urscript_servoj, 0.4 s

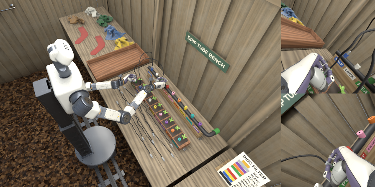R joints 38 9 -38 65 -27 -24 144, 780 -49 995, 68 71 -18, 71 -70 -8, 0, tips 18 36 105, 19 57 108, 7 45 63, -10 43 55, -22 42 50. L joints 2 6 -26 98 -52 -42 142, 598 104 924, 83 -47 -29, -49 -87 3, 0, tips 24 -39 106, 18 -58 109, 7 -45 63, -10 -44 56, -22 -42 50. Torso joints 786. Base. Camera 95 -919 2204, 28 53 -80, 88 -48 -1
servoj([0.6575, 0.1510, -0.6606, 1.1302, -0.4797, -0.4216, 2.5200]) # right
rq_move(255) # right
set_thumb([0.018, 0.036, 0.105]) # right
set_index([0.019, 0.057, 0.108]) # right
set_middle([0.007, 0.045, 0.063]) # right
set_ring([-0.010, 0.043, 0.055]) # right
set_little([-0.022, 0.042, 0.050]) # right
servoj([0.0312, 0.1018, -0.4609, 1.7146, -0.9128, -0.7312, 2.4728]) # left
rq_move(255) # left
set_thumb([0.024, -0.039, 0.106]) # left
set_index([0.018, -0.058, 0.109]) # left
set_middle([0.007, -0.045, 0.063]) # left
set_ring([-0.010, -0.044, 0.056]) # left
set_little([-0.022, -0.042, 0.050]) # left
set_torso([0.786])
set_base([0.000, 0.000, 0.0000])

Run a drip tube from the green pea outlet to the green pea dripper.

servoj([0.6542, 0.1414, -0.6566, 1.1065, -0.4907, -0.4118, 2.5270]) # right
set_thumb([0.022, 0.060, 0.091]) # right
set_index([0.026, 0.031, 0.084]) # right
set_ring([-0.010, 0.044, 0.055]) # right
set_little([-0.021, 0.042, 0.050]) # right
servoj([0.0251, 0.0869, -0.4628, 1.6895, -0.9324, -0.7252, 2.4911]) # left
set_thumb([0.023, -0.063, 0.086]) # left
set_index([0.026, -0.029, 0.086]) # left
set_little([-0.021, -0.042, 0.051]) # left
set_torso([0.785])
set_base([0.000, 0.000, 0.0001])
